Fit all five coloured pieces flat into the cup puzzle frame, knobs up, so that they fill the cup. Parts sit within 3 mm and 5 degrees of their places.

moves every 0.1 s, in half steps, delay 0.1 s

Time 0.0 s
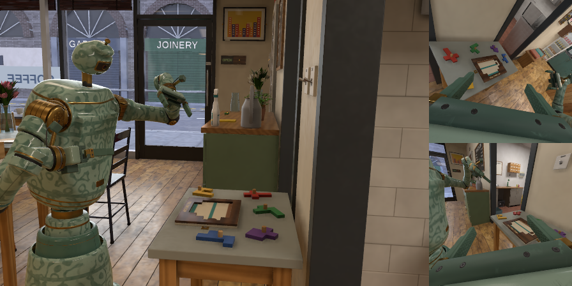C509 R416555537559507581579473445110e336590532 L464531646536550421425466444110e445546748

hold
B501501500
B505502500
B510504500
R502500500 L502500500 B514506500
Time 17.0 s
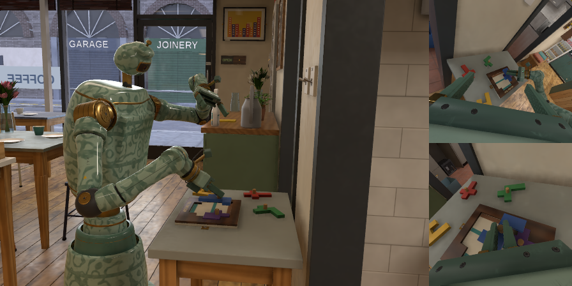C509 R507597576569562538548500412013e405595543 L501531654536550421425466443110e482546755

R498522508
R500512502
R500504500
hold
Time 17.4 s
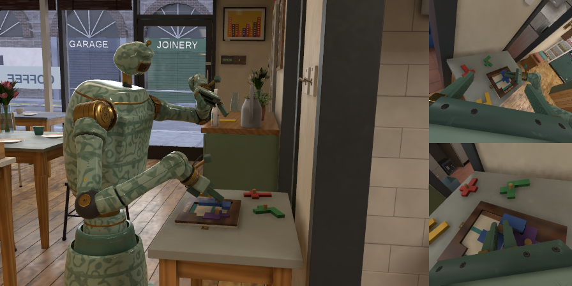C509 R507601577569562538548500412013e404596544 L501531654536550421425466443110e482546755

hold
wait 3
R500502500
R500504500
R500508500
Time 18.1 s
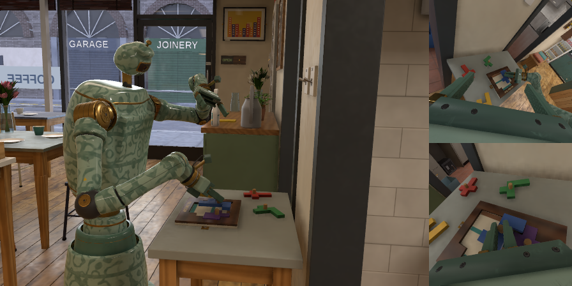C509 R507601577569562538548500412013e404596544 L501531654536550421425466443110e482546755

R498508500
R498510500
R498508500
R500508500
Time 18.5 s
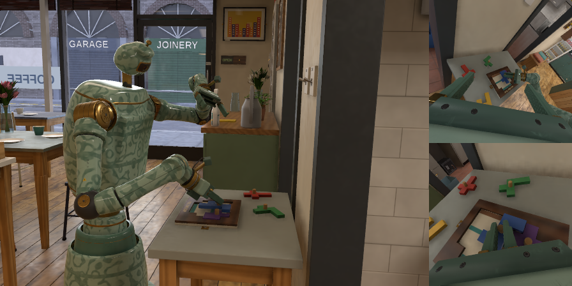C509 R507603577569562538548500412013e403597545 L501531654536550421425466443110e482546755

R500510500
R500510500
R498510500
R498508500
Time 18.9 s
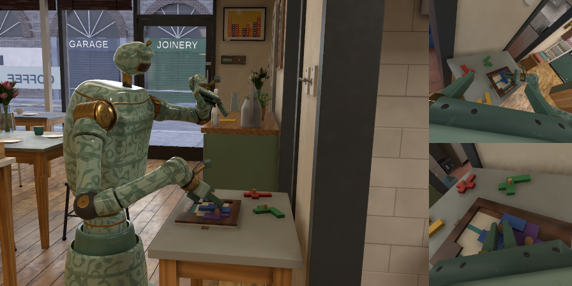C509 R507605577569562538548500412013e403597546 L501531654536550421425466443110e482546755

R498506500
R500504500
hold
hold
hold
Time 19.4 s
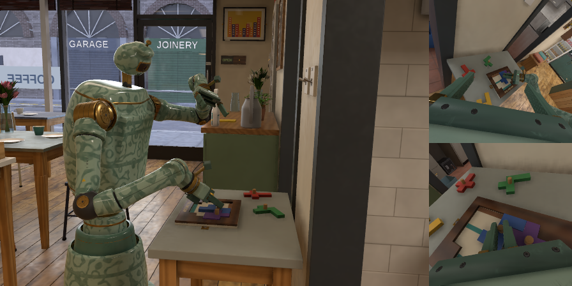C509 R507606577569562538548500412013e402598546 L501531654536550421425466443110e482546755

R500500500
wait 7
R500500500500500500510
R500500500500500500509
hold
hold
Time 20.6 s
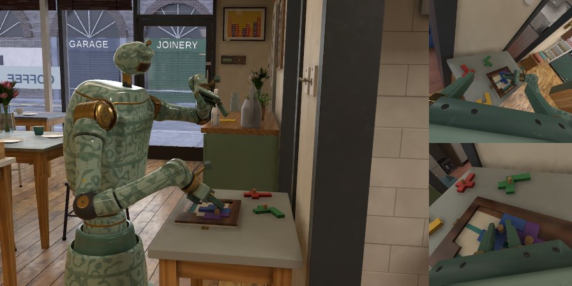C509 R507606577569562538548500412022e402598546 L501531654536550421425466443110e482546755

R498496502
R498488502
R501476504500498500500
R512458519500494500500
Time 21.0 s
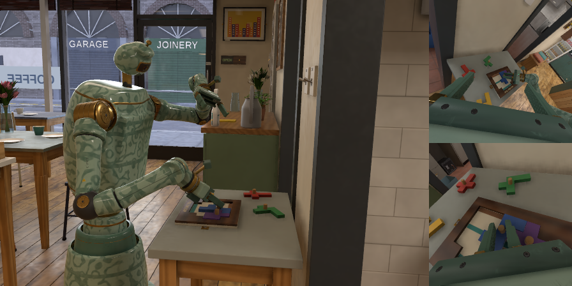C509 R507604577569562538548500412022e403597545 L501531654536550421425466443110e482546755

R525446538500490500540
R542450564500482500540
R552464583500476500540
R558476592500474500530e593488536
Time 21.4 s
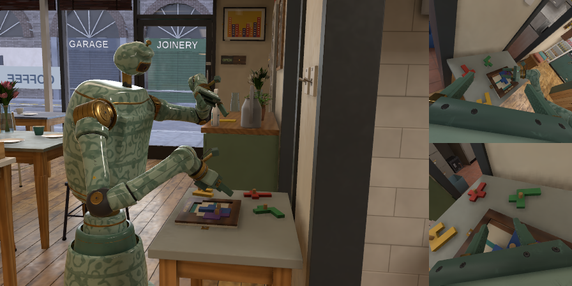C509 R515595589564562546558500419064e418593545 L501531654536550422425466443110e482546755

R559484596500474500500e589488545
R559490596500474498500e585484551
R558496594500474498500e579480551
R557502596502474498500e575478559
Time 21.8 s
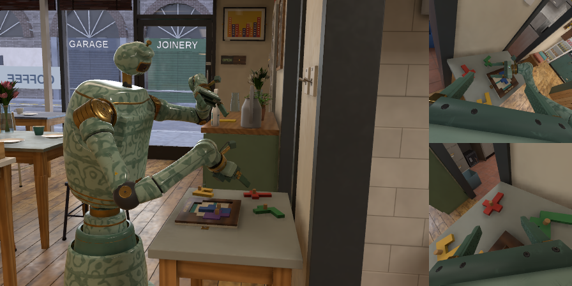C509 R526593606555562555571500429085e432591552 L501531654536550422425466443110e482546755

R554508591502476500500e569476560
R547512577500480500500e556476555
R536516561500484498500
R524518540500490498500
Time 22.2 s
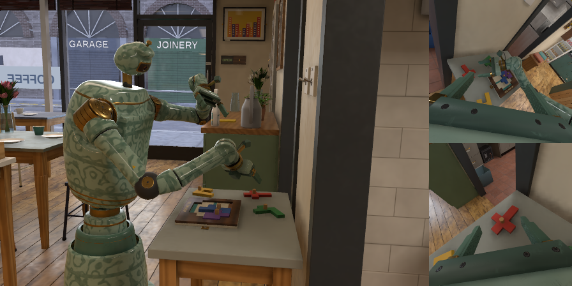C509 R537595625545562564582500443085e448585566 L501531654536550422425466443110e482546755

R512520521
R505514507
R501508504
hold
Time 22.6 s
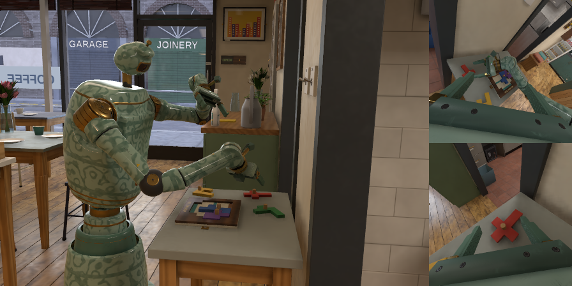C509 R539598628544562565583500444085e450585569 L501531654536550421425466443110e482546755

hold
hold
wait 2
R502506502500500500460
R505516505500500500460
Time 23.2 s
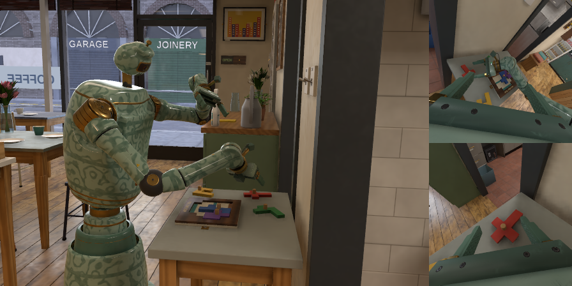C509 R539599628544562565583500444070e450585569 L501531654536550421425466443110e482546755

R510530512500500500472
R511540515
R511538515
R508526510
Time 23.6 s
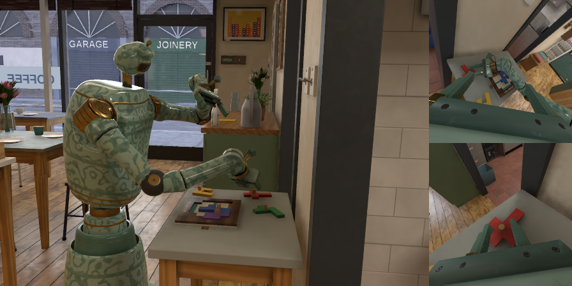C509 R542606631544562565583500444042e450585573 L501531654536550422425466443110e482546755

R503512505
R500504502
hold
R500498500500500500460
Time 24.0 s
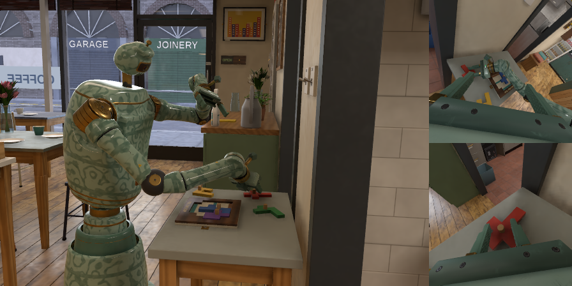C509 R542608631544562565583500444042e450586574 L501531654536550421425466443110e482546755

R500498500500500500460
R500498500500500500463
hold
R498498500
R498488500
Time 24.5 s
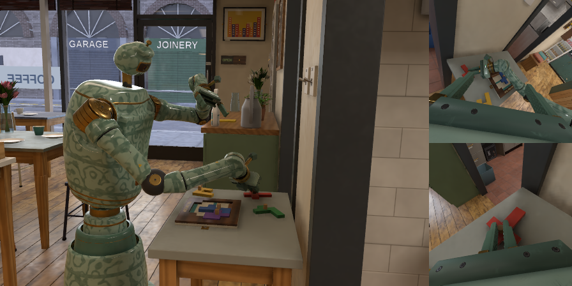C509 R542608631544562565583500444013e450586574 L501531654536550421425466443110e482546755

R497478497
R486460489e495502487
R470450477500502500500e483508472
R449452461500506500500
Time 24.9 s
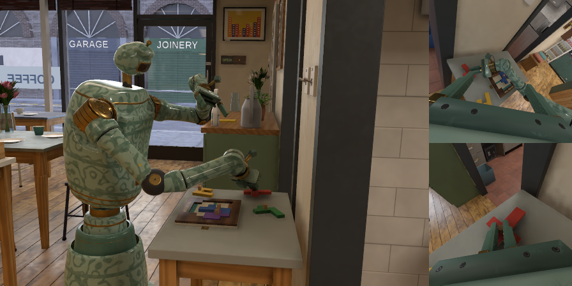C509 R541602630544562565583500444013e449586571 L501531654536550421425466443110e482546755

R432458447500506500500
R421470438502506500500
R419478438502506500500
R420484436500508500500
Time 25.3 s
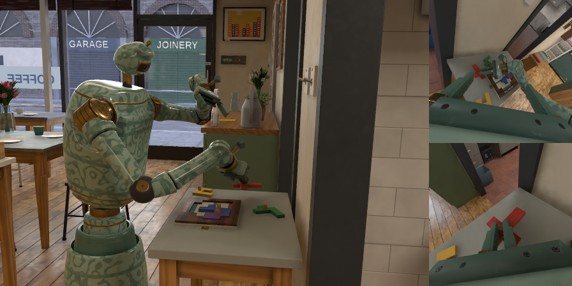C509 R527595619548561563580500440013e437590557 L501531654536550421425466444110e482546755

R418488436500508502500e426516445
R418494436500508502500e421514450
R418498436500508500500e414510453
R420506436500506500500e408506454
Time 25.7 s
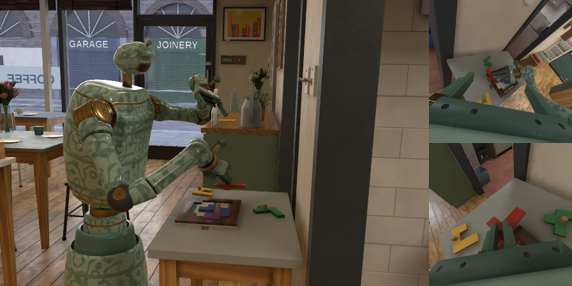C509 R510592605552562560576500435013e421593546 L501531654536550421425466444110e482546755

R423514441500506500500e408504462
R439524452500506502500e418504474
R456530466
R477530483500502500500
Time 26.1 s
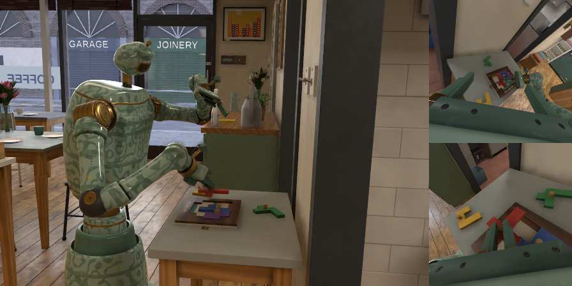C509 R496596594554562557573500431013e404594541 L501531654536550421425466444110e482546755

R489526494
R498516498
hold
R500502500
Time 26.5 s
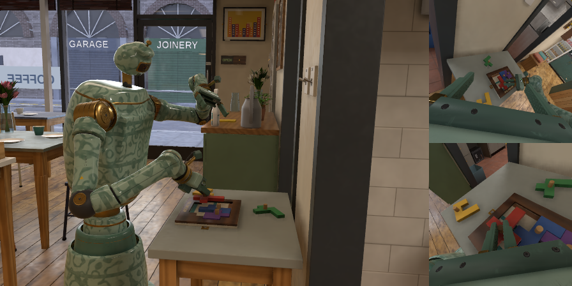C509 R494600593555561557572500431013e401595541 L501531654536550421425466443110e482546755

hold
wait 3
R498500500
R498504500
R500508502
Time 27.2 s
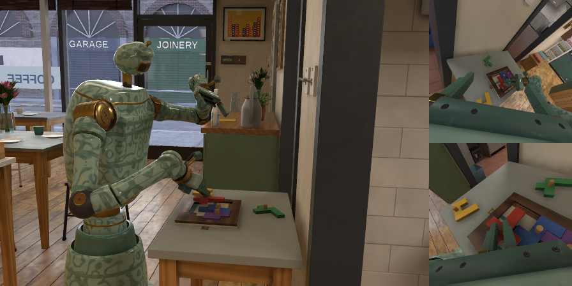C509 R494601592555561557572500431013e400595541 L501531654536550421425466443110e482546755

R500510502
R500510500
R498508500
R498508500
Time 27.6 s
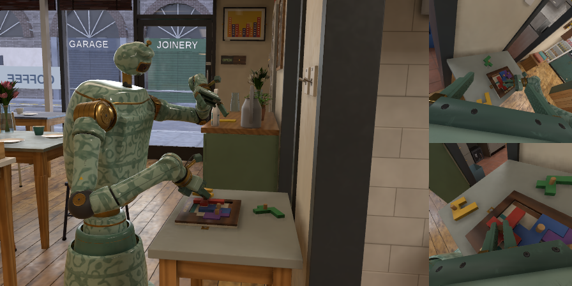C509 R494603593555561557572500431013e400596542 L501531654536550421425466443110e482546755

R500508500500502500500
R500510500
R498510500
R498508500
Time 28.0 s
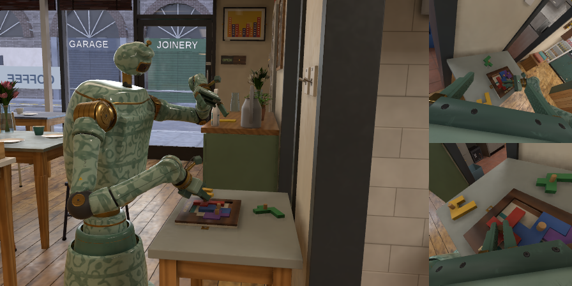C509 R494605593555561556572500430013e399596543 L501531654536550421425466443110e482546755

R500506500
R500504500
hold
hold
R500500500
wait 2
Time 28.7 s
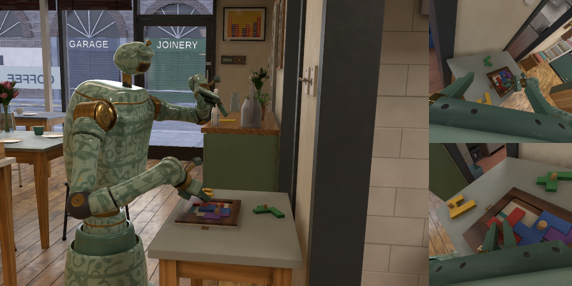C509 R494606593555561557572500430013e398596543 L501531654536550421425466443110e482546755

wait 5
R500500500500500500510
R500500500500500500509
hold
hold
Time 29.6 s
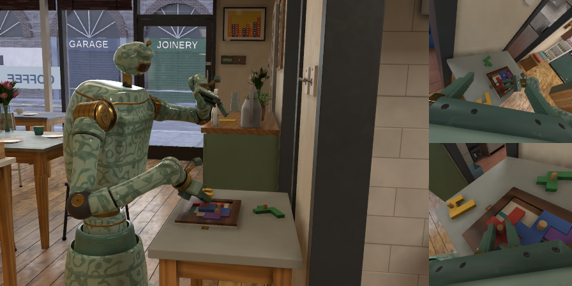C509 R494606593555561557572500430022e398596543 L501531654536550421425466443110e482546755

R498496502
R498488502
R499476504498498500500
R496458518498492502500
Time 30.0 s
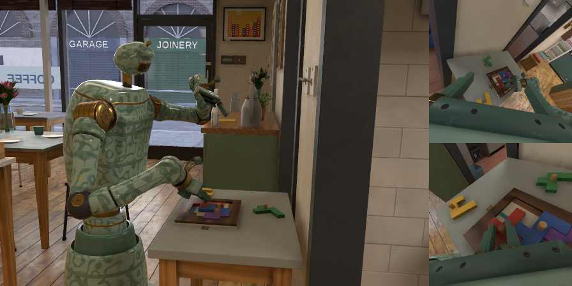C509 R494604593555562556572500431022e399596542 L501531654536550421425466443110e482546755

R492444537495482505540
R490448559492474507540
R487462571490468508540
R483476578488464508523
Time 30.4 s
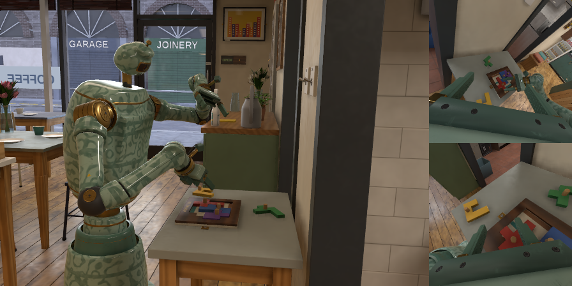C509 R492594604542567561582500443079e413591539 L501531654536550422425466443110e482546755

R483484580488462508500e583480515
R483490580488462508500e581484525
R483494580488464508500e577482531
R483500580487464505500e575480534
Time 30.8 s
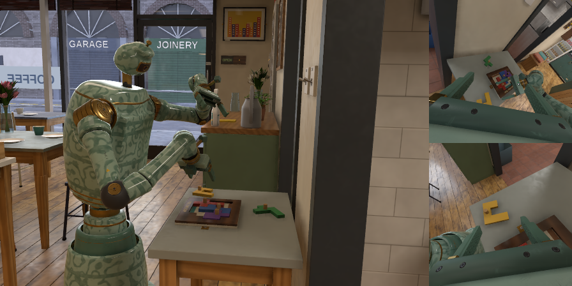C509 R489592618524573563593500464085e425588542 L501531654536550422425466443110e482546755

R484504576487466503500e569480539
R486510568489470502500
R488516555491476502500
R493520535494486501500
